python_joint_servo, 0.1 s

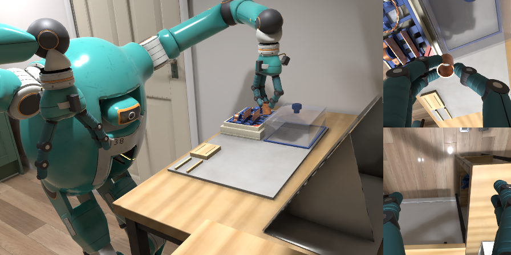R joints -4 114 49 133 -60 89 147, 311 -295 161, 0 0 -100, 0 100 0, 126, tips 0 -75 146, 12 74 147, -12 74 147. L joints 129 80 -99 103 -69 84 21, 492 268 134, -2 1 -100, 90 -43 -2, 16, tips 0 17 145, 12 -15 146, -12 -17 147. Torso joints 415. Base. Camera 878 -652 437, -56 75 -35, 82 57 -8
right.servo_j([-0.067, 1.986, 0.852, 2.318, -1.055, 1.558, 2.559])
right.gripper.move(0.126)
right.move_thumb(0.000, -0.075, 0.146)
right.move_index(0.012, 0.074, 0.147)
right.move_middle(-0.012, 0.074, 0.147)
left.servo_j([2.257, 1.393, -1.733, 1.796, -1.204, 1.468, 0.367])
left.gripper.move(0.016)
left.move_thumb(0.000, 0.017, 0.145)
left.move_index(0.012, -0.015, 0.146)
left.move_middle(-0.012, -0.017, 0.147)
torso.move(0.415)
base.move(0.000, 0.000, 0.000)

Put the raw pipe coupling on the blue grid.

right.servo_j([-0.068, 1.986, 0.851, 2.318, -1.056, 1.558, 2.559])
left.servo_j([2.253, 1.536, -1.730, 1.881, -1.213, 1.508, 0.332])
left.gripper.move(0.001)
left.move_thumb(0.000, 0.006, 0.141)
left.move_index(0.012, -0.007, 0.144)
left.move_middle(-0.012, -0.007, 0.143)
